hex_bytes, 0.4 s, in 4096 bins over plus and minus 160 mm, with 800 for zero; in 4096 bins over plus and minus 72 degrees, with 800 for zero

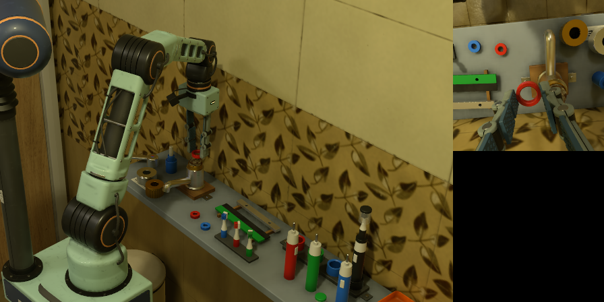R -47 1006 1750, 0 100 0, -77 -1 63, 33. Base. Camera 1181, 2 50 86, 100 -3 0

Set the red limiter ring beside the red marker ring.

8D571DC6F7FB7F7653DB5800800800
